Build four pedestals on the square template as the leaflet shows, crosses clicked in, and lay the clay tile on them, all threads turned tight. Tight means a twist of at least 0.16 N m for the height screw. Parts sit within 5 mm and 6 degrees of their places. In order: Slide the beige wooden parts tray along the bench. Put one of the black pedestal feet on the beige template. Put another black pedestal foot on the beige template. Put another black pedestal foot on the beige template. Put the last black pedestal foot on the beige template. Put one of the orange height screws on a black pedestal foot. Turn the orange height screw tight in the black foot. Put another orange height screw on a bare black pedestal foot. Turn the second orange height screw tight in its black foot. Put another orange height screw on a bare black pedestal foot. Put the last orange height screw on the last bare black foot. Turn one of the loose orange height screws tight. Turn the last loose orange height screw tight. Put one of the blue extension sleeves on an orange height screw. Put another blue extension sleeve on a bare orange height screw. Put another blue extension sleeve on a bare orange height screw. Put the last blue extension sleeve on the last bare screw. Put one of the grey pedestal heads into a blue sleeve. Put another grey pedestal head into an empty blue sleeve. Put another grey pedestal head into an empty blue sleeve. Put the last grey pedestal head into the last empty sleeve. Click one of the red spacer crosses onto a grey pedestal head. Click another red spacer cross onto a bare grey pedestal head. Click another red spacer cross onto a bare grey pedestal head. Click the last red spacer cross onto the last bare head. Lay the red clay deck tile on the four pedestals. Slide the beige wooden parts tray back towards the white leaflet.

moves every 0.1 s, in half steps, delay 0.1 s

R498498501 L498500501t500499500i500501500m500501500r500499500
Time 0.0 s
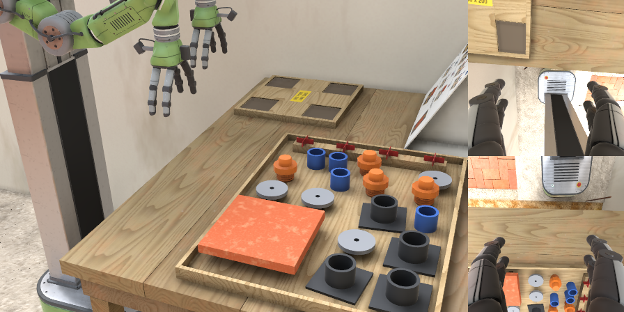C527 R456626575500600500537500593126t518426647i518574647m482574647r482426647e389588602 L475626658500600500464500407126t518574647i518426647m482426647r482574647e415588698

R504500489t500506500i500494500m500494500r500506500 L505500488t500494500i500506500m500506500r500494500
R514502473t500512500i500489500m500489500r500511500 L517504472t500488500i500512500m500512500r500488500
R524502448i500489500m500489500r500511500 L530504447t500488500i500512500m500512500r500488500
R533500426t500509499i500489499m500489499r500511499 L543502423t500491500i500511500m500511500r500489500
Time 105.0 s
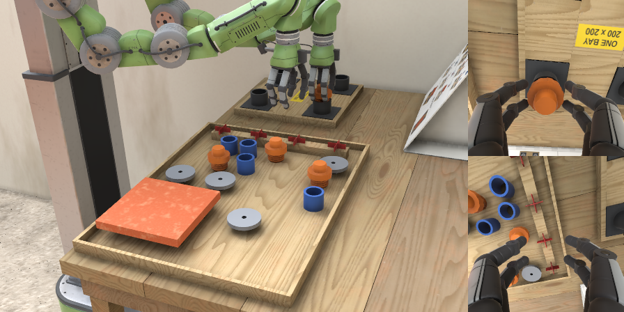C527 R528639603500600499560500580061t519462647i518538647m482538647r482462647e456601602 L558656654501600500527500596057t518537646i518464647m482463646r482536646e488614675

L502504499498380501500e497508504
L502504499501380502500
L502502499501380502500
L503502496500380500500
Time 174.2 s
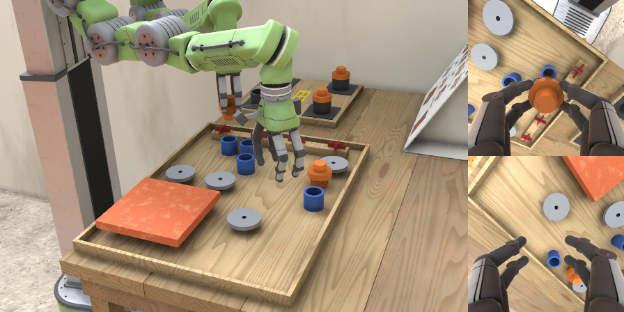C527 R518638513501600500454501589062t519461647i518538647m482539647r482461647e459585559 L491639600500600500486500599039t519528646i518472646m482472646r482528646e451603659

B487505567
B489504558
B491503544
B494503529
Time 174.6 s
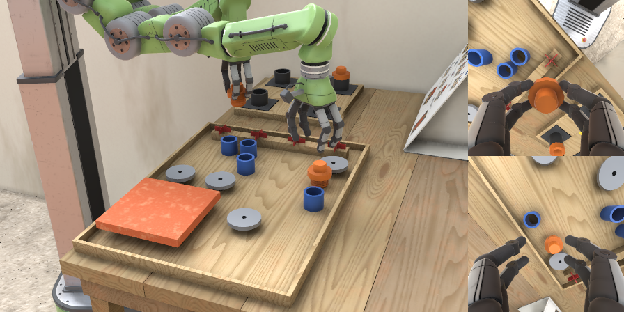C527 R539639542500600500438500579062t519461647i518538647m482539647r482461647e471586577 L495639623500600500468500595039t519528646i518472646m482472646r482528646e445603673

R500502496500500500500 B497502512
hold
hold
hold
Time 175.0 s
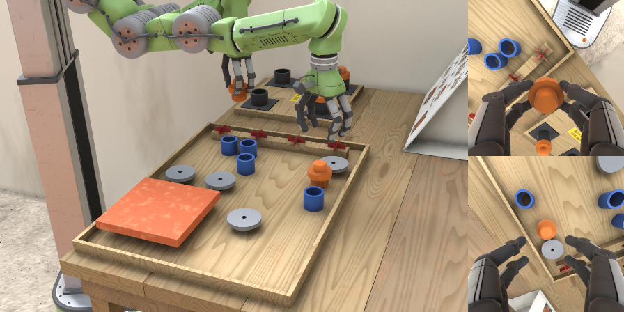C527 R544639551500600499434501575062t519461647i518538647m482539647r482461647e474586582 L496639629500600500463500593039t519528646i518472646m482472646r482528646e442603677

hold
R496514495
R494530492500502500500
R494550492
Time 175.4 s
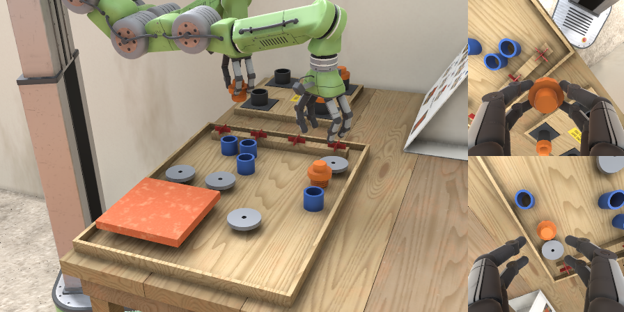C527 R543640550500600499434501575062t519461647i518538647m482539647r482461647e474586582 L496639629500600500463500593039t519528646i518472646m482472646r482528646e442603677

R497558495
R499556498
R500540500
R500520500
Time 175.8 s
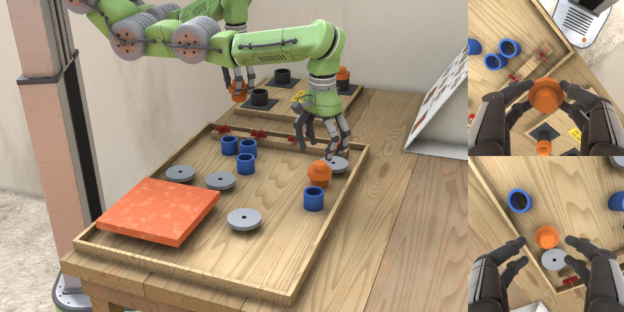C527 R543651549500600500435500576062t519461647i518538647m482539647r482461647e473592582 L496640629500600500463500593039t519528646i518472646m482472646r482528646e442603677

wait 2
Li501531488m501531488r501469488
Li501531488m501531488r501469488
Li501531488m501531488r501469488
Li501531488m501531488r501469488
Li501531488m501531488r501469488
Li501531488m501531488r501469488
Li501531488m501531488r501469488
Li501531488m501531488r501469488
Li501531488m501531488r501469488
R497500499 Li501531488m501531488r501469488
R495498498 Li501531488m501531488r501469488
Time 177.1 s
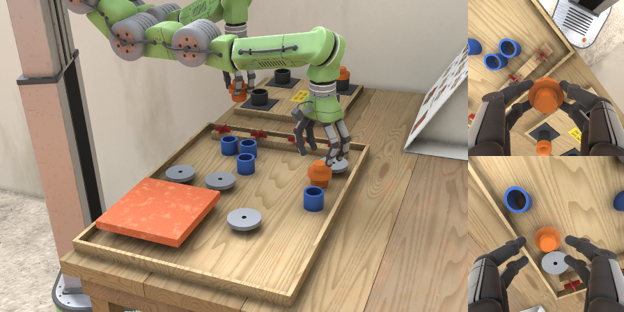C527 R543654549500600500435500576062t519461647i518538647m482539647r482461647e473594582 L496640629500600500463500593039t519528646i518472646m482472646r482528646e442603677

Li502531488m502531488r502469488
Li502531488m502531488r502469488
Li502531488m502531488r502469488
Li502531488m502531488r502469488
R498500501 Li502531488m502531489r502469489
R497506504 Li502531488m502531489r502469489
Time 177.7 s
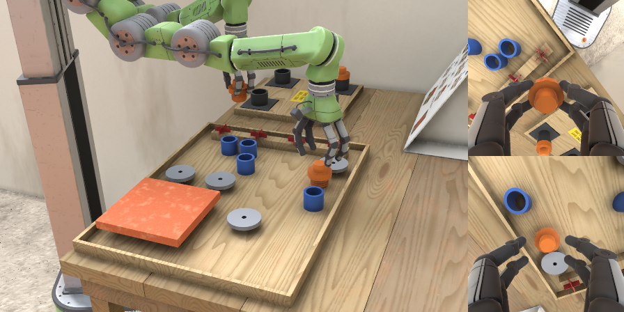C527 R542653549500600500435500576062t519461647i518538647m482539647r482461647e473594582 L496640629500600500463500593039t519528646i518472646m482472646r482528646e442603677

R496518506 Li502531488m502531488r502469488
R497538504 Li502531488m502531488r502469488
R498552501t500504500i500496500m500496500r500504500 Li502531488m502531488r502469488
R498548501t500505500i500495500m500495500r500505500 Li502531488m502531489r502469489
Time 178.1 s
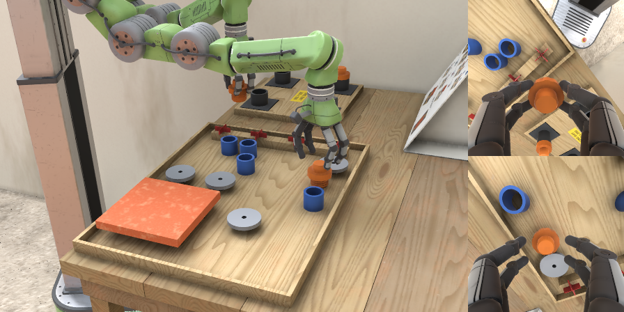C527 R542657550500600500435500576062t519461647i518538647m482539647r482461647e472596583 L496640629500600500463500593039t519528646i518472646m482472646r482528646e442603677

R498536501t500505500i500495500 Li502531488m502531489r502469489
R498518501t500506500i500495500m500495500r500505500 Li502531488m502531488r502469488
Rt500506500i500495500m500495500r500505500 Li502531488m502531488r502469488
R499500498t500506500i500495500m500495500r500505500 Li502531488m502531488r502469488
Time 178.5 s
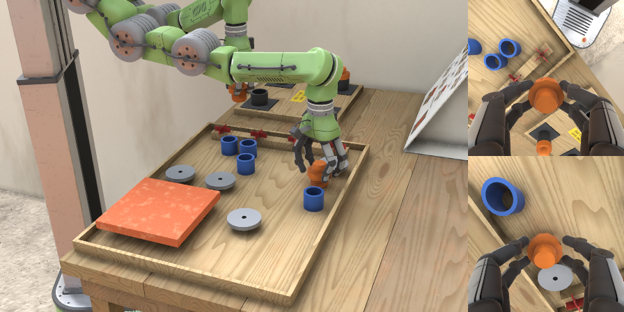C527 R542665550500600500435500576051t519467647i518534647m482534647r482466647e472599583 L496640629500600500463500593039t519528646i518472646m482472646r482528646e442603677

Rt500506500i500495500m500495500r500505500 Li502531488m502531489r502469489
Rt500501500i500495500m500499500r500505500 Li502531488m502531489r502469489
Rt500507498i500490498m500490498r500509498 Li502531488m502531488r502469489
R498496501t500516494i500478493m500477493r500521493 Li502531488m502531488r502469488
R498480501t500525491i500467487m500466487r500533487 Li502531488m502531488r502469488
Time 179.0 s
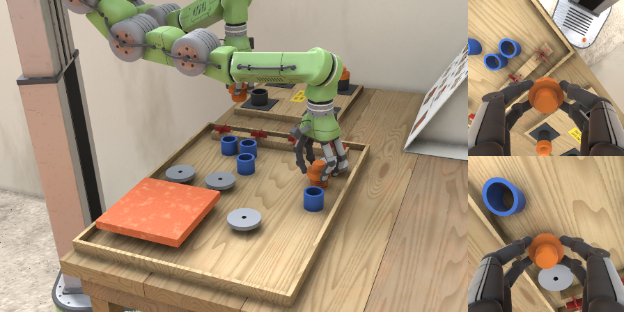C527 R542665550500600500435500576042t519472647i518529647m482531647r482470647e472599583 L496640629500600500463500593039t519528646i518472646m482472646r482528646e442603677

R500458500i500467486m500466487 Li502531488m502531489r502469489
R500434500 L498498501i502531488m502531488r502469489
R498422501i500468487 Li502531488m502531488r502469489
R498416501 Li502531488m502531488r502469488
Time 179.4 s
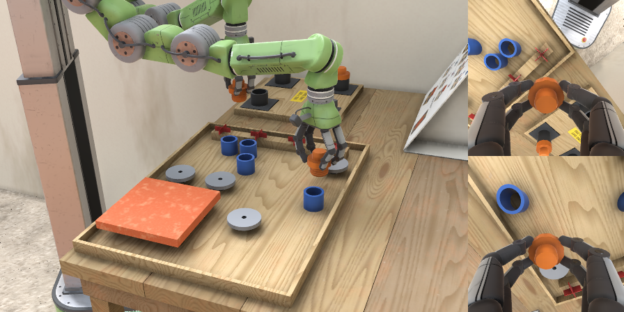C527 R542655550501600499435501576038t519474646i518528646m482529646r482472646e472597583 L496639629500600500463500593039t519528646i518472646m482472646r482528646e442603677

R501420506500496500500 L501498502500498500500i502531488m502531489r502469489
R506434526500484500500e504476503 L512498512500492500500i502531488m502531489r502469489e504490507
R509456556501468502500e504494509 L527498527500482500500i502531488m502531488r502469489e509486513
R515478586501452502500 L540500545500474500500i502531488m502531488r502469489
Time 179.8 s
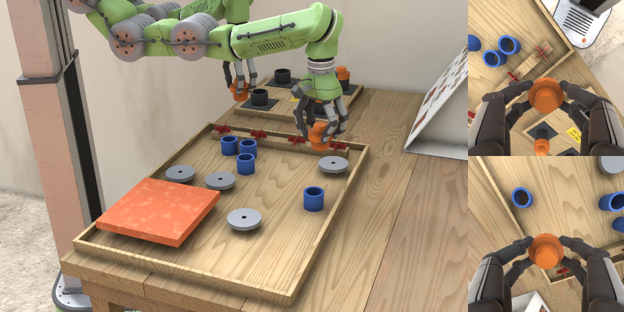C527 R543640554501600500429501571038t519474646i518528646m482529646r482472646e472590584 L498639630500600500459500591039t519528646i518472646m482472646r482528646e443602678

R518494609498440501500 L549500559499466498500i502531488m502531488r502469489
R513500623498432501500 L554500565499462498500i502531488m502531489r502469489
R509500627501428502500 L554498569500460500500i502531488m502531489r502469489
R502500626501426502500 L551498573500460500500i502531488m502531488r502469489
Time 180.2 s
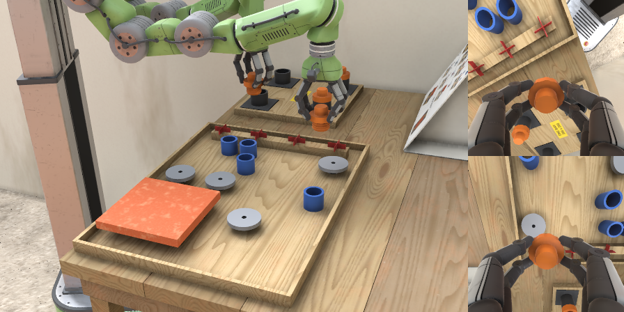C527 R546639577500600499406501533038t519474646i518528646m482529646r482472646e473592594 L508640643500600500438500579039t519528646i518472646m482472646r482528646e447602682

R496500624500426500500 L548498575502460499500i502531488m502531488r502469489
R489500623502426499500 L544500576502460499500i502531488m502531488r502469489
R485500623503426501500 L542498577501460497500i502531488m502531489r502469489
R477500621501426502500 L539498579499460498500i502531488m502531489r502469489
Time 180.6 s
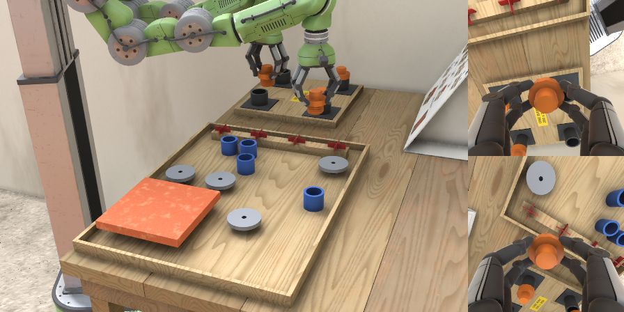C527 R546639603501600499402500480038t519474646i518528646m482529646r482472646e470592607 L519639659500600500418500557039t519528646i518472646m482472646r482528646e452602688

R473500618501426502500 L535498581500460500500i502531488m502531488r502469489
R467500614501426502500 L532498584502458499500i502531488m502531488r502469489
R462498612502426499500 L531498585502460499500i502531488m502531488r502469489
R455498609502428499500 L526498585500460500500i502531488m502531489r502469489
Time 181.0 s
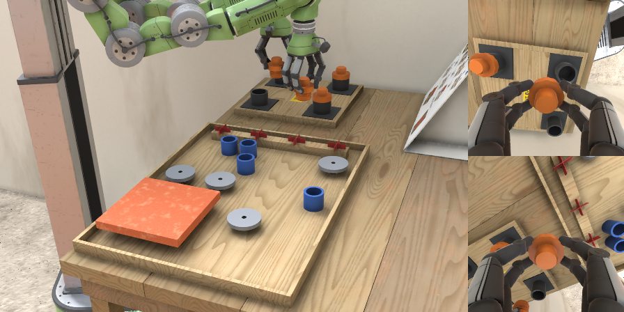C527 R540639628500600499426499433038t519474646i518528646m482529646r482472646e466592618 L527639676500600500405500531039t519528646i518472646m482472646r482528646e457603695

R454498605501428502500 L522498585500460500500i502531488m502531489r503469489
R450500602501426502500 L520498586502460499500i503531488m503531488r503469489
R444500599501426502500 L518498587502460499500i503531488m503531488r503469489
R437500595501426502500 L514498589502460499500i503531488m503531488r503469489
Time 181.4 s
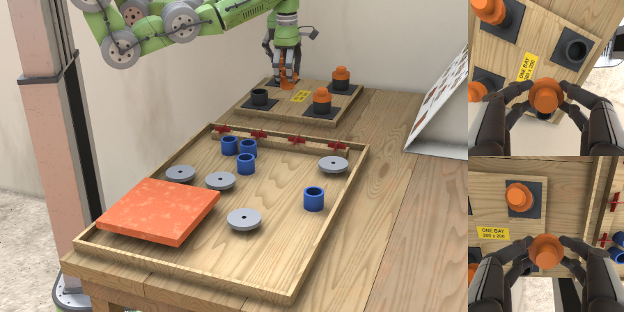C527 R530639651501600499471499404038t519474646i518528646m482529646r482472646e459592628 L532639695500600500400500502039t519528646i518472646m482472646r482528646e460604703

R436502592501428502500 L508500590502460499500i503531488m503531489r503469489
R436512583503432501500 L504510585501462497500i503531488m503531489r503469489
R441524571503438501500 L502522577501466497500i503531488m503531488r503469489
R450538553500450500500 L500538560500472500500t498479493i503531488m503531488r503469489
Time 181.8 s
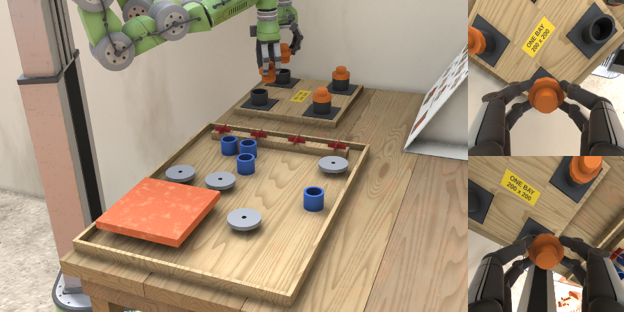C527 R518641669500600499521499402038t519474646i518528646m482529646r482472646e451592634 L534641714500600500403500474039t519528646i518472646m482472646r482528646e462605711

R464544535500466500500 L500542540500480500500i503531488m503531488r503469489
R481540516501484502500 L499536521i503531488m503531488r503469489
R495528503 L499524503502498499500t499479493i503531488m503531488r503469489
R498512496502500499500 Li503531488m503531488r503469489
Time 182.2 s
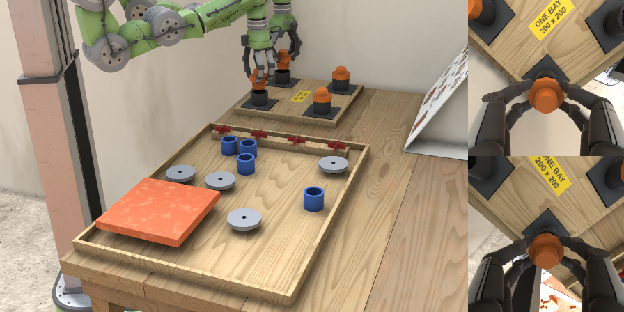C527 R512649676500600499541499409038t519474646i518528646m482529646r482472646e446596637 L534649721500600499407500463040t518528646i518472646m482472646r482528646e462612716

Re501524502 L496502497i503531488m503531488r503469489
R496498497t499522492i501468487m501468488r501531488 Li503531488m503531488r503469489
Ri501468487m501468488r501531488 Li503531488m503531488r503469489
Ri501468488m501468488r501531488 Li503531488m503531488r503469489
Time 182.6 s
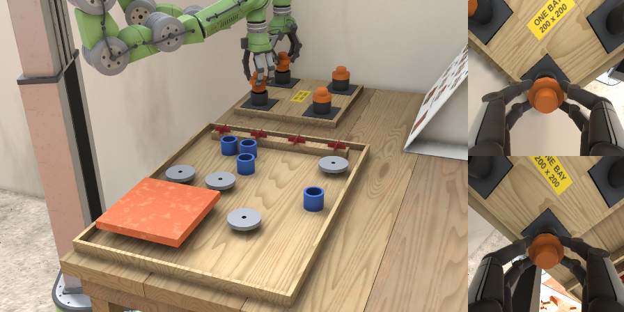C527 R512651676501600500542499409038t519474646i518528646m482529646r482472646e446601637 L534650721500600500407500463040t518528646i518472646m482472646r482528646e462614716

Ri501468488m501468488r501531488 Li503531488m503531488r503469489
Ri501468487m501468488r501531488 Li503531488m503531488r503469489
Ri501468487m501468488r501531488 L498498496i503531488m503531488r503469489
Ri501468487m501468488r501531488 Li503531488m503531488r503469489
Ri501468488m501468488r501531488 Li503531488m503531488r503469489
Ri501468488m501468488r501531488 Li503531488m503531488r503469489
Ri501468487m501468488r501531488 Li503531488m503531488r503469489
Ri502468487m502468488r502531488 L496496497i503531488m503531488r503469489
R498498496i502468487m502468488r502531488 L494494496i502531488m502531488r503469489
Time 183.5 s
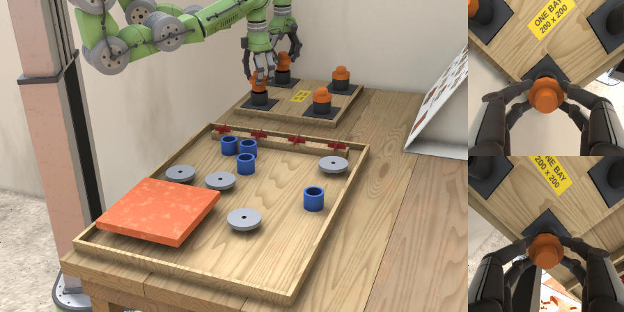C527 R512650676500600500541500409039t519474646i518528646m482529646r482472646e446600637 L534650721500600500407500463040t518528646i518472646m482472646r482528646e462614716

Ri502468488m502468488r502531488 Li502531488m502531488r502469489
Ri502468488m502468488r502531488 L496496497i502531488m502531488r502469489
Ri502468487m502468488r502531488 Li502531488m502531488r502469489
Ri502468487m502467488r502531488 Li502531488m502531488r502469489
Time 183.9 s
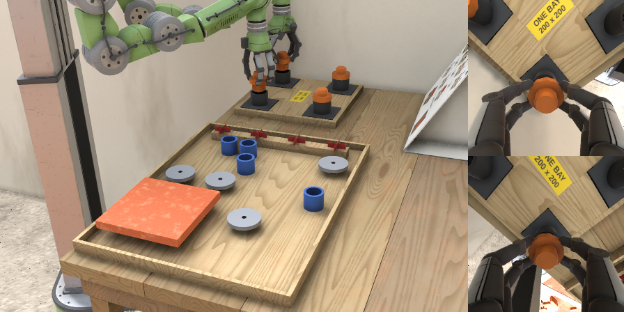C527 R512650676500600500541500409039t519474646i518528646m482529646r482472646e446600637 L533650721500600500407500463040t518528646i518472646m482472646r482528646e461614715

Ri502468487m502467488r502531488 Li502531488m502531488r502469489
R496502497i502468488m502468488r502531488 L499504503i502531488m502531488r502469489
R496504495i502468488m502468488r502531488 L499508507i502531488m502531488r502469489
R497512495i502468487m502468488r502531488 L499508507i502531488m502531488r502469489
R498516496500500500500i502468487m502468488r502531488e500508500 L498506501i502531488m502531488r502469489e497496504
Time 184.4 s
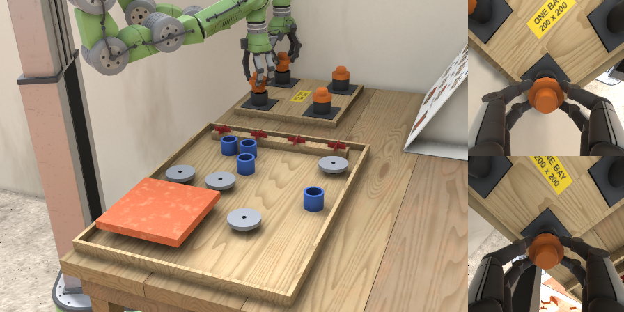C527 R511651676500600500541500409039t519474646i518528646m482529646r482472646e446601636 L534651722500600500407500463040t518528646i518472646m482472646r482528646e461614716

R499518498i502468487m502468488r502531488 L497510499i502531488m502531488r502469489e497498499
R497516499i502468488m502468488r502531488 L496514497i502531488m502531488r502469489e497504499
Ri502468487m502468487r502531488 L497516499i502531488m502531488r502469489e498508501
Rt498522492i502468487m502468488r502531488 L499510498i502531488m502531489r502469489e498504501
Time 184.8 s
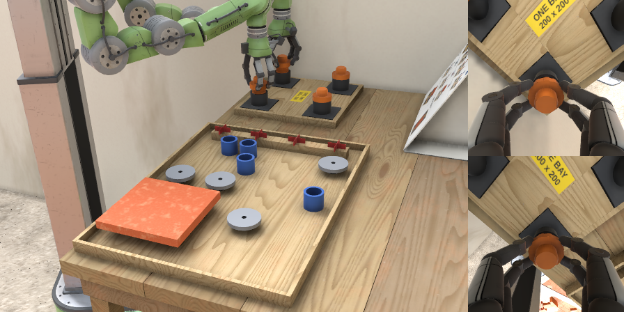C527 R512655676500600500541500409038t519474646i518528646m482529646r482472646e446603636 L534654722500600500407500463040t518528646i518472646m482472646r482528646e461615716

Ri502468487m502467488r502531488 Li502531488m502531489r502469489e500502500
Ri502468487m502468488r502531488 Li502531488m502531488r502469489
Rt499522492i502468487m502468488r502531488 Li502531488m502531488r502469489
Ri502468487m502468488r502531488 Li502531488m502531488r502469489
Ri502468487m502468488r502531488 Li502531488m502531488r502469489
Ri502468487m502468488r502531488 Li502531488m502531488r502469489
Ri502468487m502468488r502531488 Li502531488m502531488r502469489
Ri502468487m502468488r502531488 Li502531488m502531488r502469489
Ri502468487m502468488r502531488 Li502531488m502531488r502469489
Ri502468487m502468488r502531488 Li502531488m502531488r502469489
R498502496500508500500t499520493i502471489m502470489r502529490 L496500497500506500500t499481494i502528489m502529490r502472490
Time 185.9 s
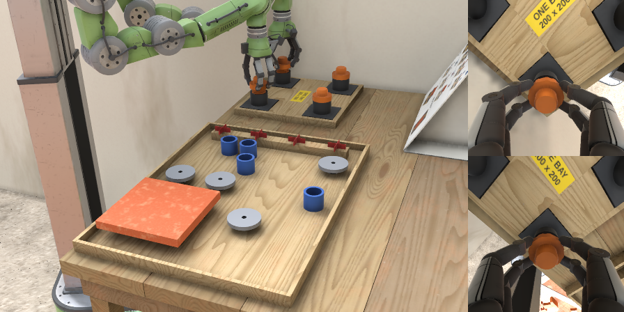C527 R512655676500600500541500409039t519473646i518528646m482529646r482472646e446603636 L534655722500600500407500463040t518528646i518472646m482472646r482528646e460615716

R498504496500548500500t499517494i502475491m502474491r502524492 L496500497500530500500t499484495i502524492m502525492r502476493
R498504496500592500500t499515495i502478493m502477493r502521494 L499502498500556500500t499486496i502521493m502522493r502479494
R498504496500616500500t499514496i502480494m502480494r502519495 L499502498500570500500t499488497i502519494m502520494r502481495
R498504496500622500500t499513497i502482495m502481495r502518496 L497502499500574500500t499489497i502517495m502518495r502483495
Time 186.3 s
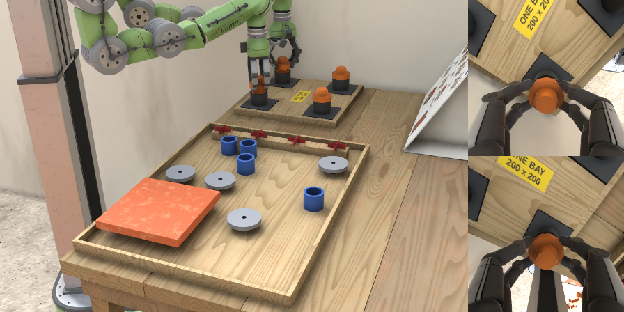C527 R512655676500600500500500400039t519473646i518528646m482529646r482472646e446605637 L534655722500600500401500488040t518528646i518472646m482471646r482529646e460615716

R498504496500622500500t499512497i502483495m502482495r502517496 L497502499502576499500i502516496m502517496r502484496
R498504496500624500500i502484496m502483496r502516496 L497502499500576500500t499490498i502516496m502516496r502485497
R498506496500624500500t499511497i502485496m502484496r502516496 L497502499500574500500i502515496m502516496r502485497e496486500
R498506496500622500500i502485496m502484496r502515496 L499502498500574500500t500491498i502515496m502515496r502486497
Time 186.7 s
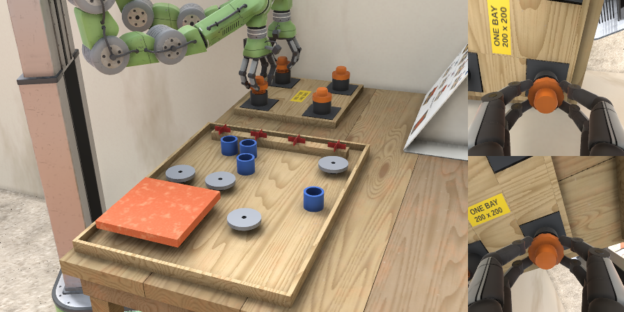C527 R512655676501600500423501436040t519472646i518528646m482530646r482471646e447609637 L534655722500600500409500541041t518529646i518472646m482471646r482529646e460613716

R498504496500622500500i502485496m502484496r502515496 L499502498500574500500i502515496m502515496r502486497
R498506496498622501500i502485496m502485496r502515496 L499502498500574500500i502514496m502515496r502486496
R498506496501622502500i502486496m502485496r502515496 L497502499500574500500i502514497m502515497r502486497
R498504496500622500500i502486496m502485496r502514496e504514503 L497502499500574500500i502514497m502514497r502486497e496498502
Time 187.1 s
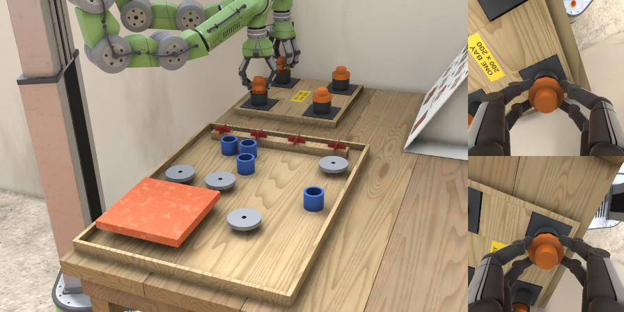C527 R511655675501600500401501517040t518472646i518528646m482530646r482471646e448614637 L534655722500600500442500582041t519529646i518472646m482471646r482529646e459610716

R498504496500624500500t499510497i502486496m502485496r502514496 L499502498500574500500t499491498i502514497m502514497r502486497
R498504496500624500500i502485496m502484496r502514496 L499502498502574499500i502514496m502515496r502486497
R498504496500622500500i502485497m502485497r502514497 L499502498502574499500i502514496m502515496r502486497
R498504496500622500500i502485497m502485497r502514497 L499502498500574500500i502514496m502515496r502487497
